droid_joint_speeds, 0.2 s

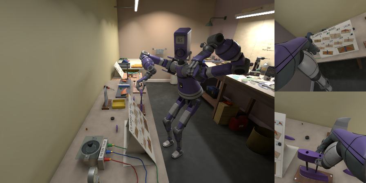R joints 139 30 -113 119 -124 70 -44, 531 -20 220, 20 38 -90, 88 -47 0, 9, tips 14 32 124, 23 57 126, 6 57 126, -10 43 56. L joints 57 113 13 109 113 -88 22, 348 379 474, 0 0 -100, -100 0 0, 96, tips 15 12 123, 21 -106 124, 4 -106 125, -13 -107 122. Torso joints 433. Base. Camera 1041 918 698, -41 -81 -42, -89 45 1

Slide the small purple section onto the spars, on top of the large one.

[-0.05, -0.03, -0.01, -0.01, -0.06, 0.02, 0.06, 1.00, 0.000, 0.000, 0.000, 0.000, 0.000, 0.000, 0.000, 0.000, 0.000, 0.000, 0.000, 0.000, 0.00, 0.00, 0.00, 0.00, 0.00, 0.00, 0.00, 0.00, 0.000, 0.000, 0.000, 0.000, 0.000, 0.000, 0.000, 0.000, 0.000, 0.000, 0.000, 0.000, 0.000, 0.000, 0.000, 0.00]
